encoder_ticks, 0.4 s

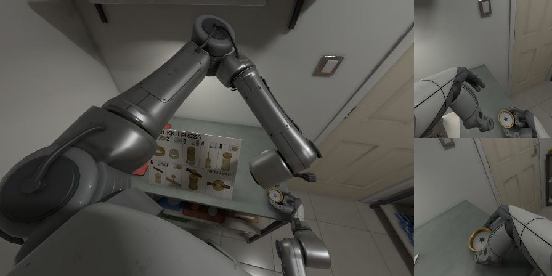R joints -14 14 -28 114 -1 -31 78, 504 -107 16, 36 77 -53, 91 -42 -1, 37, tips 13 14 134, 17 87 136, 7 48 68, -11 46 60. L joints 102 28 -98 124 -133 81 -26, 481 -44 212, 15 -36 -92, -95 -32 -3, 75, tips 11 -5 134, 26 -97 136, 6 -96 135, -11 -43 71. Torso joints 846. Base. Head 32 47. Camera 121 42 684, 58 36 -73, 53 -85 0
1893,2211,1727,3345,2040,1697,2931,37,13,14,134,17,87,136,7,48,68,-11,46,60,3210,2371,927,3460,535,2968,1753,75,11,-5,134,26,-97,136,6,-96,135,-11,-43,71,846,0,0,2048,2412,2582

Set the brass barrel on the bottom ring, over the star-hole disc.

1892,2209,1728,3340,2037,1703,2928,23,17,42,129,19,60,131,7,48,68,-11,46,60,3241,2387,1011,3506,762,3173,2042,73,11,-6,134,26,-95,136,6,-95,135,-11,-44,72,845,0,0,2048,2412,2582
